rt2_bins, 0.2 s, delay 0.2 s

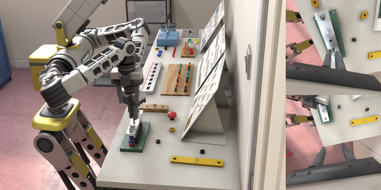R 369 -290 290, 0 0 -100, 100 2 0, 51. L 340 -116 121, 0 0 -100, 88 -48 0, 13. Base. Camera 709 -1606 986, -19 87 -45, 98 19 -5

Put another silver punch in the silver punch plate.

0 128 128 128 128 128 128 137 128 128 121 128 128 128 255 128 128 128
